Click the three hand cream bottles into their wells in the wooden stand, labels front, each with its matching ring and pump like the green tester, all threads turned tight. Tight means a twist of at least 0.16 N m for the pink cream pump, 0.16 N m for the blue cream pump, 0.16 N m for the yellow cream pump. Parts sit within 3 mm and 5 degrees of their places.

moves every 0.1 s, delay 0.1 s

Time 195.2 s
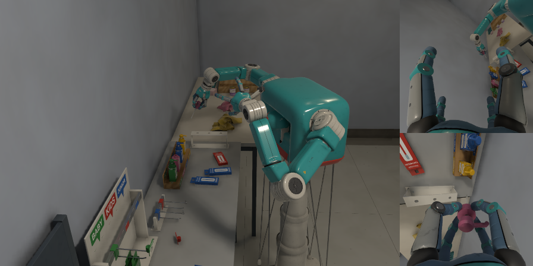C526 R485704763458589518426455550027t500480622i520500623m500521622r480500623e564661795 L528637614472508596594522525126t500573623i573500623m500427623r427500623e569691528

R483493470519457496500e479461490
R485495473517462497500e482482493
R485496474518462498500e478514495
R484499471520458498500e474528494
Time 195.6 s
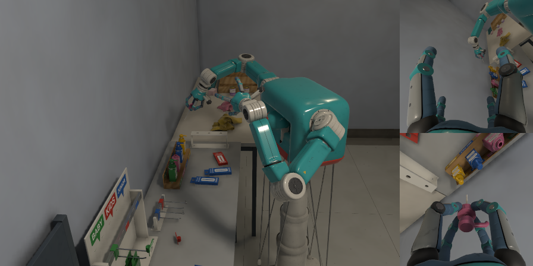C526 R477702750452587514413454484027t500480622i520500623m500521622r480500623e555654792 L528637614472508596594522526126t500573623i573500623m500427623r427500623e569690528

R481501467521455498500
R480502465522454496500
R480504465521454493500
R480507466519455489500
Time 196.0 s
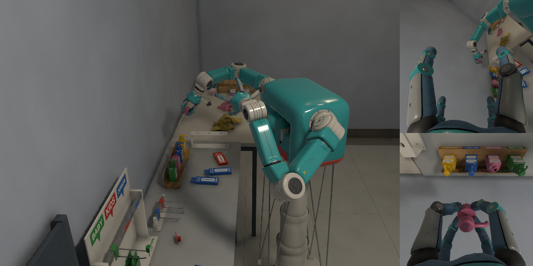C526 R469703735450586507443473422027t500480622i520500623m500521622r480500623e541665785 L528637614472508596594522526126t500573623i573500623m500427623r427500623e568691528

R480509468516457485500
R481512469514458482500e460510467
R482516470511458481500e462507464
R482521471509459481500e464507461
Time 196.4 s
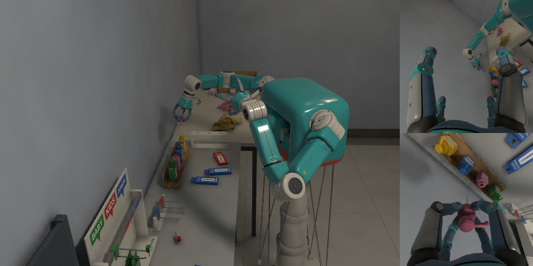C526 R461708721470595500500500400027t500480622i520500623m500521622r480500623e524670771 L528637614472508596594522526126t500573623i573500623m500427623r427500623e569690528

R485526474507461482500
R487528480505465484500
R492527487503472488500
R497521494501481494500i492499497r508499497
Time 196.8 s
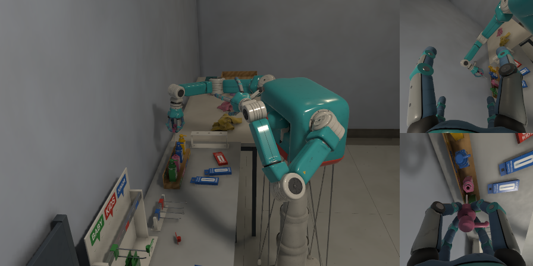C526 R455720711496600500552502415027t500480622i520500623m500521622r480500623e513675756 L528637614472508596594522526126t500573623i573500623m500427623r427500623e569691528

R500514498500489498500
R501508501
R500504500
hold
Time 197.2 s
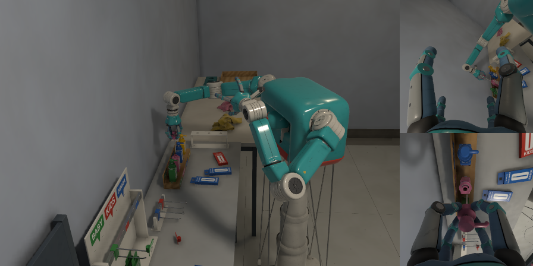C526 R455726710500600500564500423027t500480622i520500623m500521622r480500623e513677754 L528637614472508596594522525126t500573623i573500623m500427623r427500623e569691528

R501499501
hold
hold
R501498500t500506497i492499497r508499496
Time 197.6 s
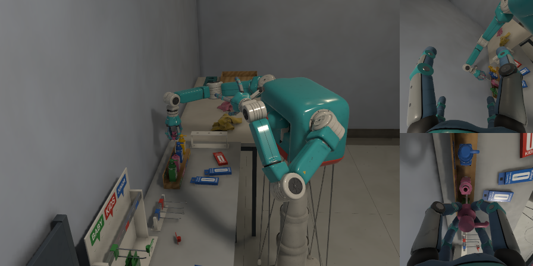C526 R455727710500600500564500423027t500480622i520500623m500521622r480500623e513677754 L528637614472508596594522525126t500573623i573500623m500427623r427500623e569691528

R501499500i492499497r508499496
R500504505i492499497r508499496
R499511510i492499497m500492497r508499497
R499517509500501500500
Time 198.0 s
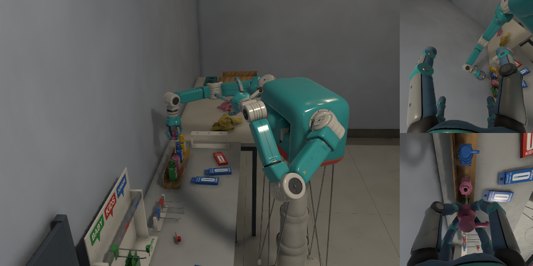C526 R455728711500600500564500423027t500481622i520500623m500521622r480500622e513678755 L528637614472508596594522525126t500573623i573500623m500427623r427500623e569691528

R500521504
R501528500
R501533500
R500529500
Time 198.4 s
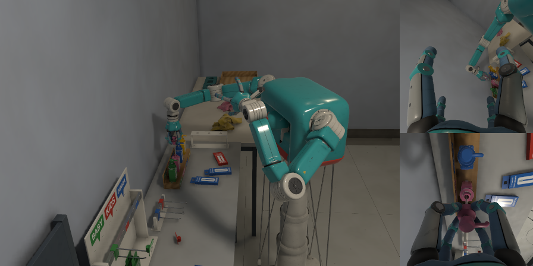C526 R455739713500600500563500422027t500481622i520500623m500521622r480500622e514683754 L528637614472508596594522525126t500573623i573500623m500427623r427500623e569691528

R500521500
R501512500
R501506500
hold
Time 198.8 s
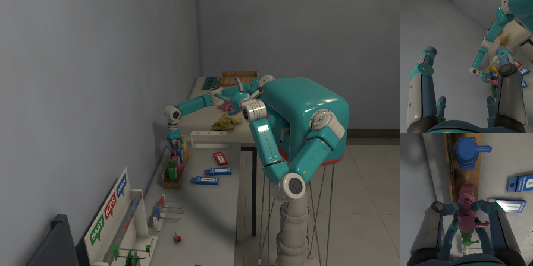C526 R454748713500600500563500422027t500481622i520500623m500521622r480500622e515686753 L528637614472508596594522525126t500573623i573500623m500427623r427500623e569691528

hold
hold
R501499500
R501502500501501500500
R501504500
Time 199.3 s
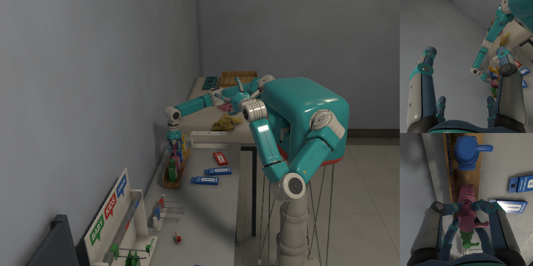C526 R454749713500600500563500422027t500481622i520500623m500521622r480500622e515687752 L528637614472508596594522525126t500573623i573500623m500427623r427500623e569691528

R501504499500501500500
R501504500
R501504500
R501505500
